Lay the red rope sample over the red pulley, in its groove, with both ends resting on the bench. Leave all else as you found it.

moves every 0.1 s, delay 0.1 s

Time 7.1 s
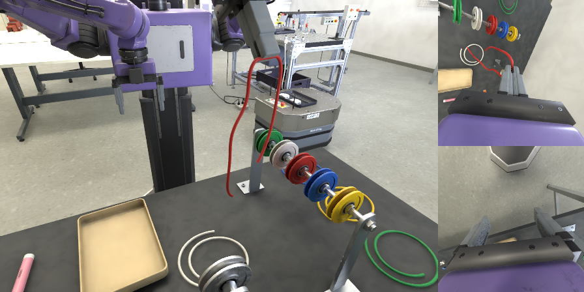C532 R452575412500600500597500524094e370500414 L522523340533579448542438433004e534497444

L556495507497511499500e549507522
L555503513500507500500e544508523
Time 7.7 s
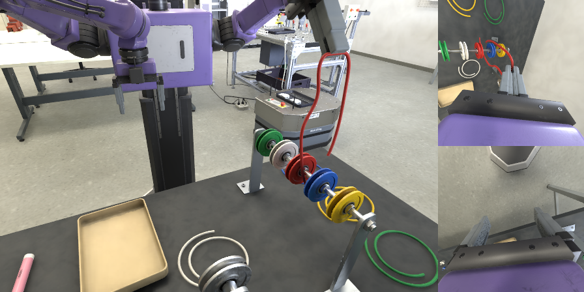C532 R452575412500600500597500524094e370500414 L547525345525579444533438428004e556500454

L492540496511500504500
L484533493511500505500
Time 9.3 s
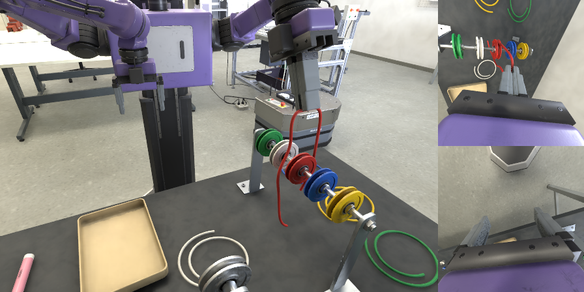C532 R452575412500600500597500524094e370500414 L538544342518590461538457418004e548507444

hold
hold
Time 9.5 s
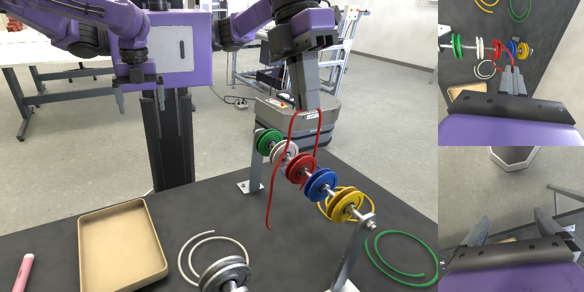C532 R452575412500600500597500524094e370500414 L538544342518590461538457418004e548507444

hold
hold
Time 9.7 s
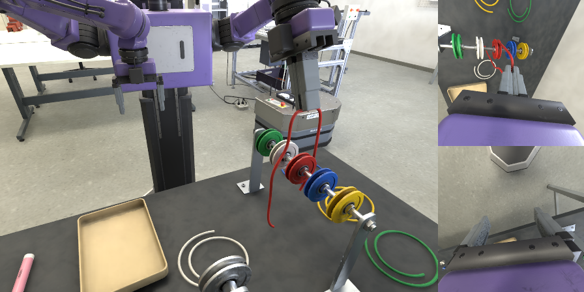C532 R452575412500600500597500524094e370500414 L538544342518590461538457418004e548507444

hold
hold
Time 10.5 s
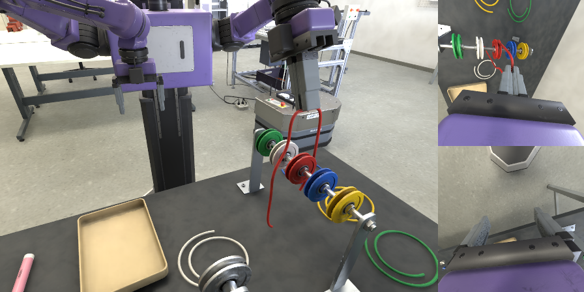C532 R452575412500600500597500524094e370500414 L538544342518590461538457418004e548507444

hold
hold
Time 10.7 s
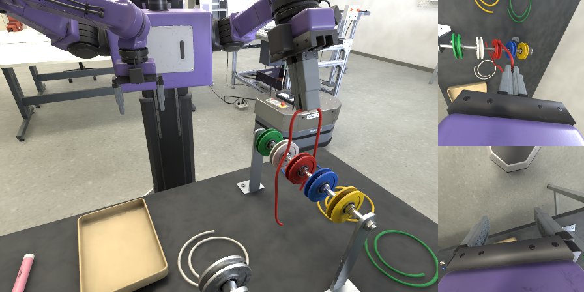C532 R452575412500600500597500524094e370500414 L538544342518590461538457418004e548507444

hold
hold
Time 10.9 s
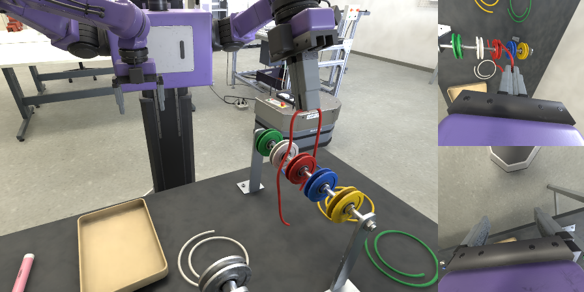C532 R452575412500600500597500524094e370500414 L538544342518590461538457418004e548507444

hold
hold
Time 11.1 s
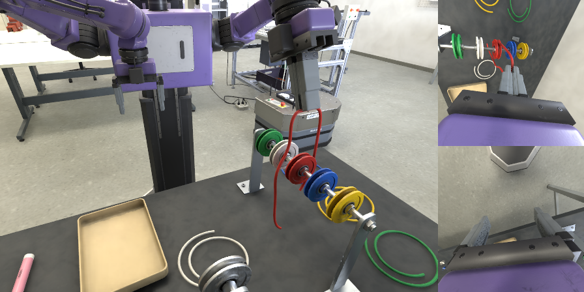C532 R452575412500600500597500524094e370500414 L538544342518590461538457418004e548507444

hold
hold
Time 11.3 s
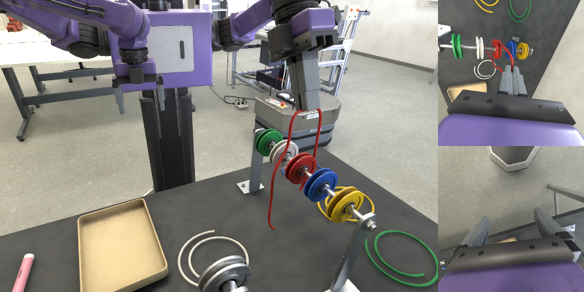C532 R452575412500600500597500524094e370500414 L538544342518590461538457418004e548507444

hold
hold
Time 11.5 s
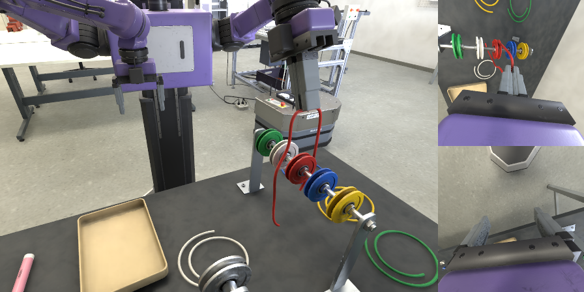C532 R452575412500600500597500524094e370500414 L538544342518590461538457418004e548507444

hold
hold
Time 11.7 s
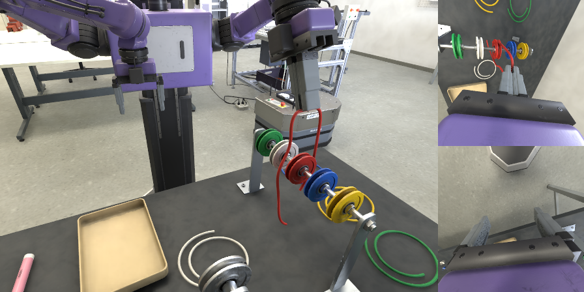C532 R452575412500600500597500524094e370500414 L538544342518590461538457418004e548507444

hold
hold
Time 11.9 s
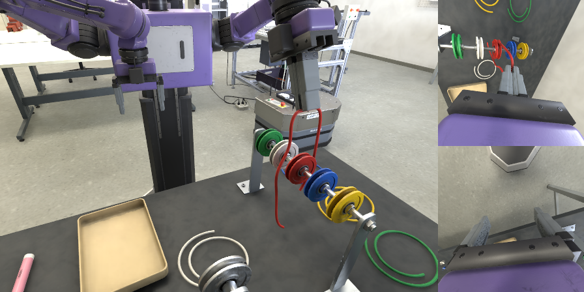C532 R452575412500600500597500524094e370500414 L538544342518590461538457418004e548507444

hold
hold
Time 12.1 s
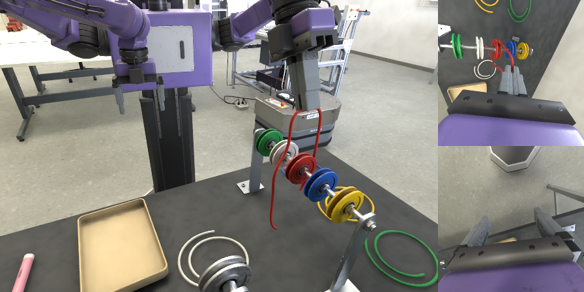C532 R452575412500600500597500524094e370500414 L538544342518590461538457418004e548507444

hold
L506502503502500501500
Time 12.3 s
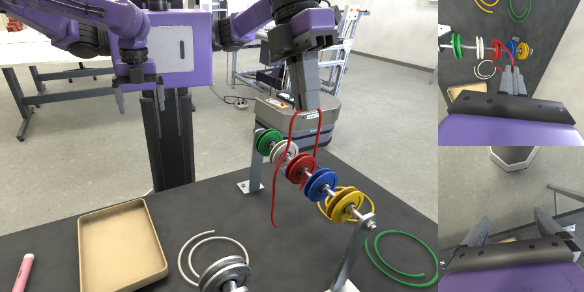C532 R452575412500600500597500524094e370500414 L538544342518590461538457418004e548507444

L513505506504500502500
L519508508505500503500
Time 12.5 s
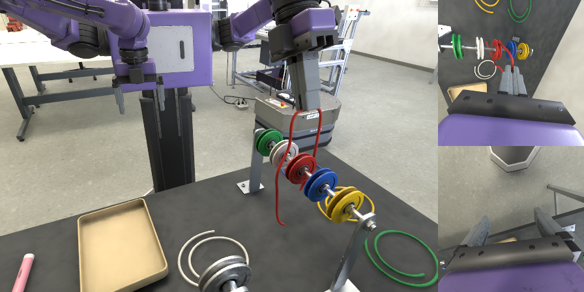C532 R452575412500600500597500524094e370500414 L539544342518591462538458418004e548507444

L521511509505500504500
L519516508504500506500
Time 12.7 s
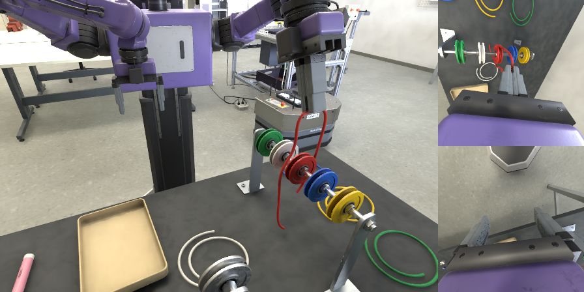C532 R452575412500600500597500524094e370500414 L542545343516592465539461416004e549508444

L515522507502500509500
L511527505500500512500
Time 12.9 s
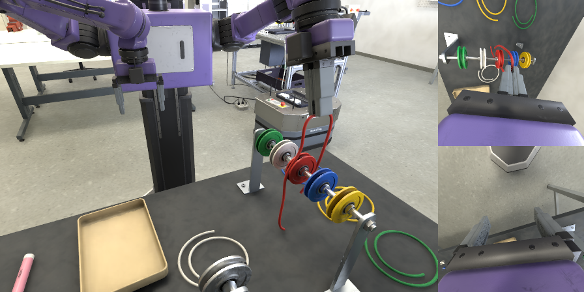C532 R452575412500600500597500524094e370500414 L545547345514593466539464416004e551509445

L509530504499500513500
L507530504498501514500e525521510
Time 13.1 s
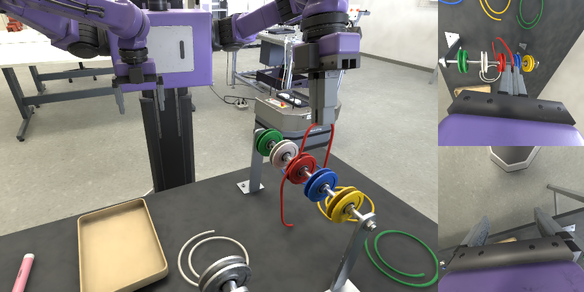C532 R452575412500600500597500524094e370500414 L547552346508594467542467415004e555511446

L506529503497501514500
L506526503496501513500
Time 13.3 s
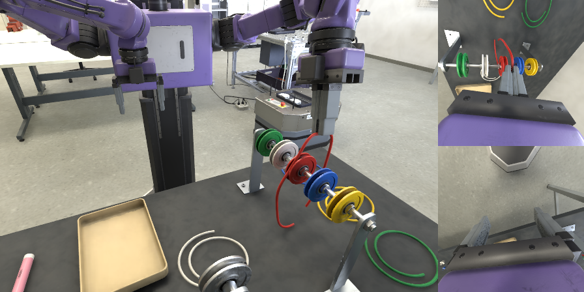C532 R452575412500600500597500524094e370500414 L549558346498594465544470416004e559514448

L506523503495500513500
L506521503495500512500
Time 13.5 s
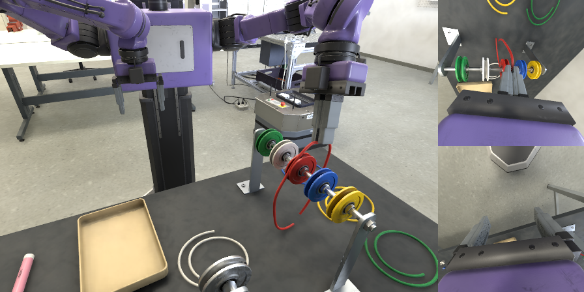C532 R452575412500600500597500524094e370500414 L550563347491593463546471416004e563518450

L505520503495500512500
L505518502495500512500
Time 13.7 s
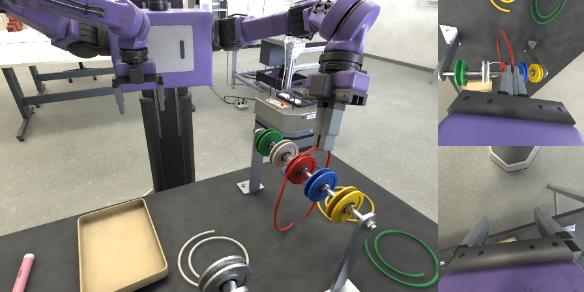C532 R452575412500600500597500524094e370500414 L551566347485591460549472417004e566521452

L504516502495500511500
L503511502
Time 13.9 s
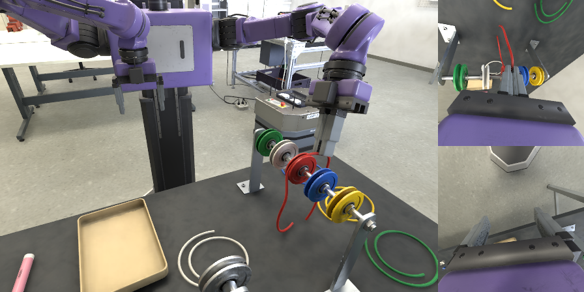C532 R452575412500600500597500524094e370500414 L552569348479588458550473418004e569523454

hold
hold
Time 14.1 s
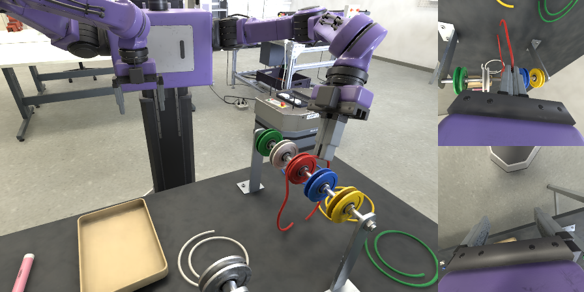C532 R452575412500600500597500524094e370500414 L552571348475586456551473418004e571526456

L499500500
hold
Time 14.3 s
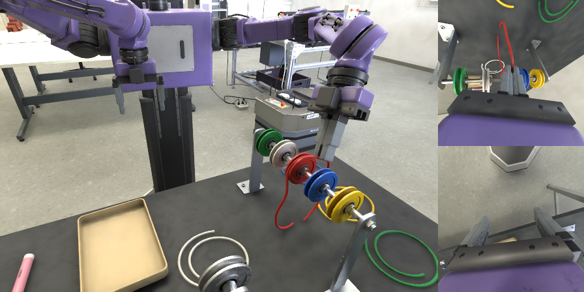C532 R452575412500600500597500524094e370500414 L552571348475586456552473419004e571526456

hold
hold
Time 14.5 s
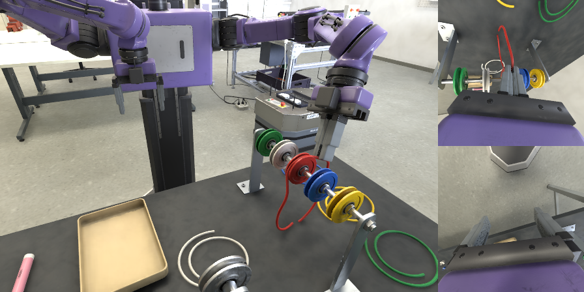C532 R452575412500600500597500524094e370500414 L552571348475586456551473419004e571526456

hold
hold
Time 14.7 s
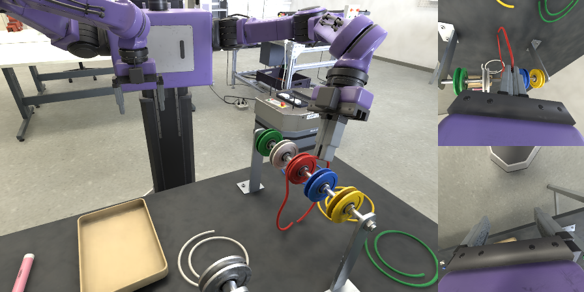C532 R452575412500600500597500524094e370500414 L552571348475586456551473419004e571526456

hold
hold
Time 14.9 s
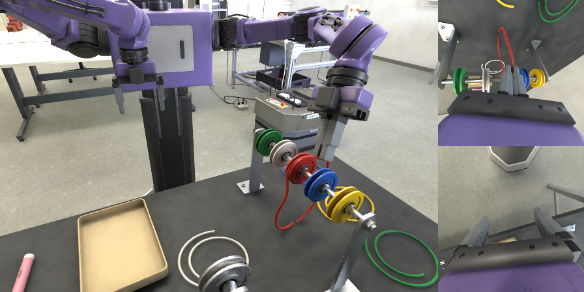C532 R452575412500600500597500524094e370500414 L552571348475586456551473419004e571526456

hold
hold
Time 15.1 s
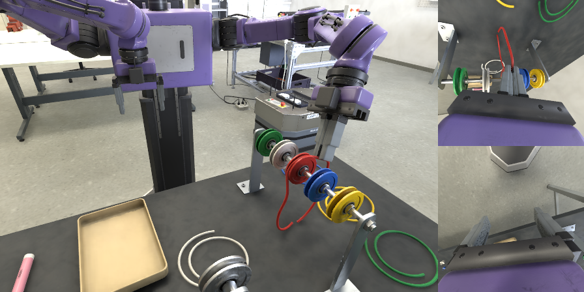C532 R452575412500600500597500524094e370500414 L552571348475586456551473419004e571526456

L500500500500500500526
hold
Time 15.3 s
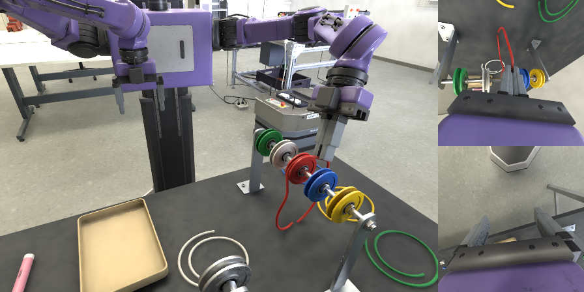C532 R452575412500600500597500524094e370500414 L552571348475586456551473419004e571526456

hold
hold
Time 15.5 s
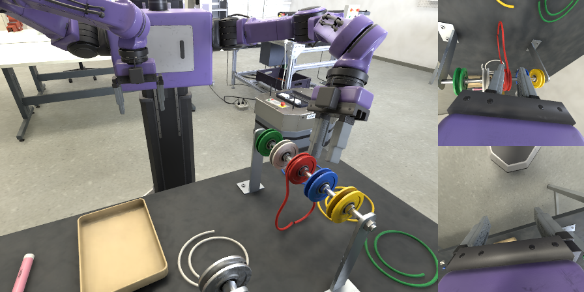C532 R452575412500600500597500524094e370500414 L552571348475586456551473419030e571526456

L501496502
L504489506
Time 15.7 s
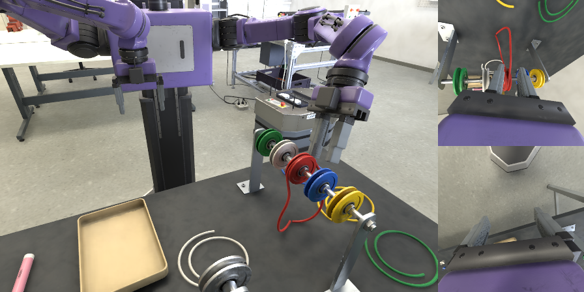C532 R452575412500600500597500524094e370500414 L552571348475586456551473419030e571526456

L508479511
L511469516
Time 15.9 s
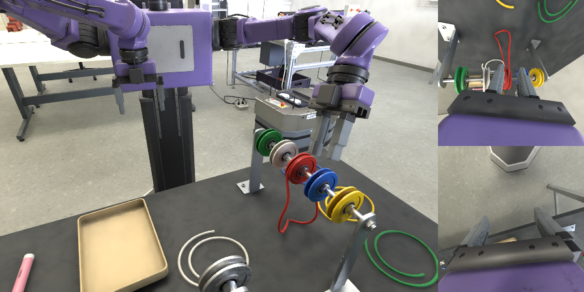C532 R452575412500600500597500524094e370500414 L553570349475586456551473419030e571525457

L514461519500500500540e509490517
L515458521500500501540
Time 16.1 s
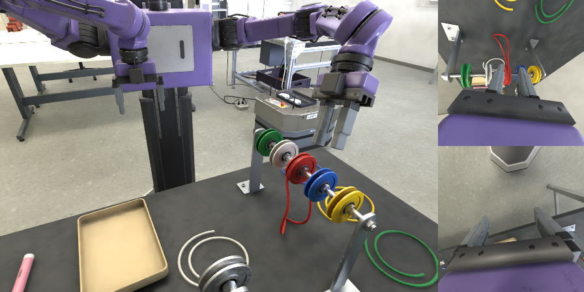C532 R452575412500600500597500524094e370500414 L554566351475586456551473419030e572524459

L515461520500500500540
L512467516500500500524
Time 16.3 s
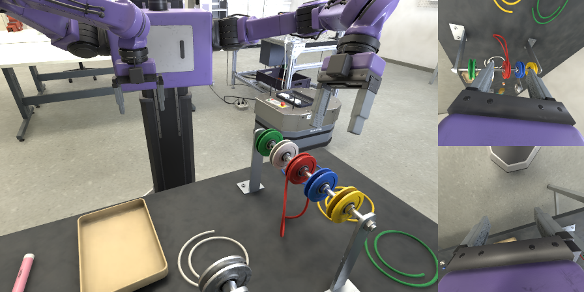C532 R452575412500600500597500524094e370500414 L557559354475586456552473419070e574522462

L508478511
L504488506
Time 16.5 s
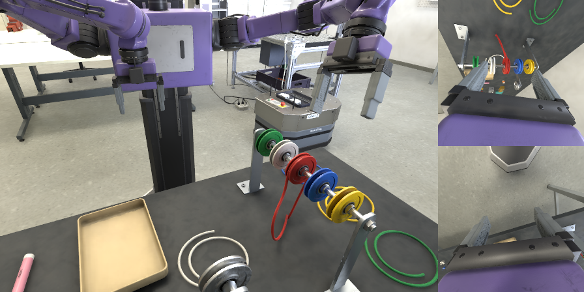C532 R452575412500600500597500524094e370500414 L559552358475586455552473419094e575520465

hold
hold
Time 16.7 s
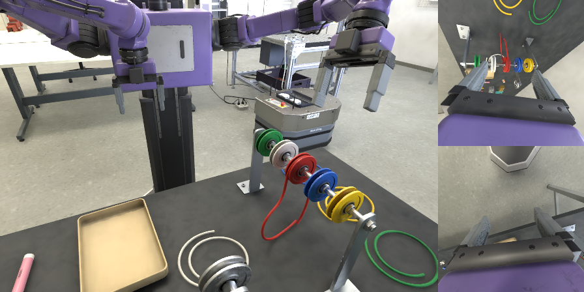C532 R452575412500600500597500524094e370500414 L560550359475586455552473419094e575519466

hold
hold
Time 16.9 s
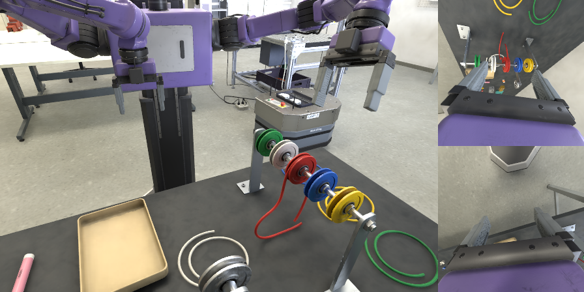C532 R452575412500600500597500524094e370500414 L560550359475586456552473419094e575519466

hold
hold
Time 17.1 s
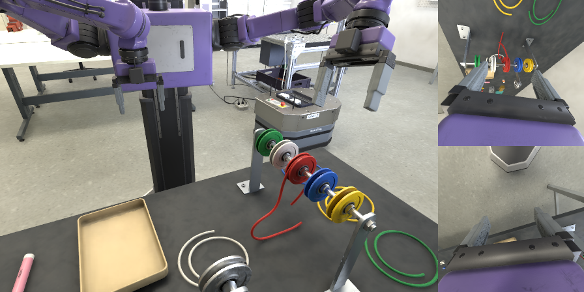C532 R452575412500600500597500524094e370500414 L560550359475586456552473419094e575519466

hold
hold
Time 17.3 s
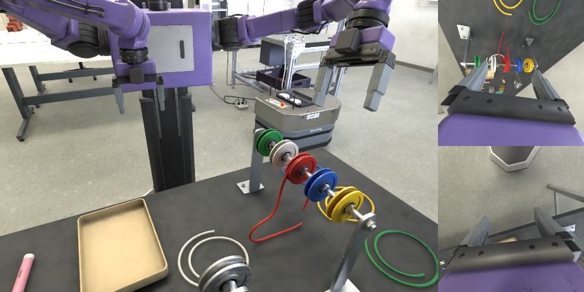C532 R452575412500600500597500524094e370500414 L560550359475586456552473419094e575519466

hold
hold
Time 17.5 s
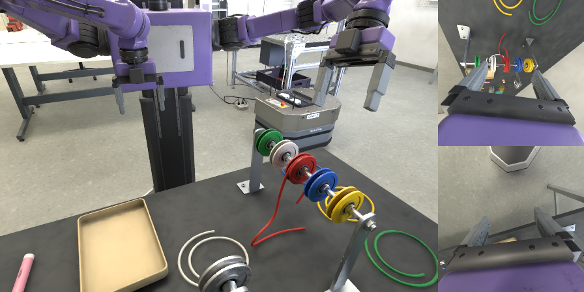C532 R452575412500600500597500524094e370500414 L560550359475586456552473419094e575519466

hold
hold
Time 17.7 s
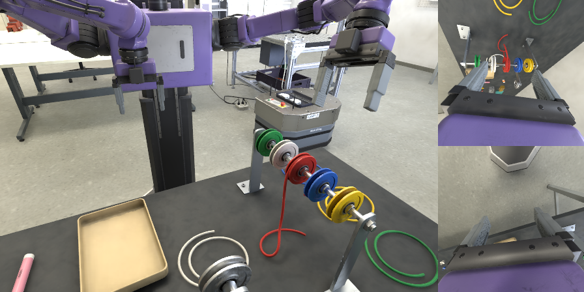C532 R452575412500600500597500524094e370500414 L560550359475586456552473419094e575519466

hold
hold
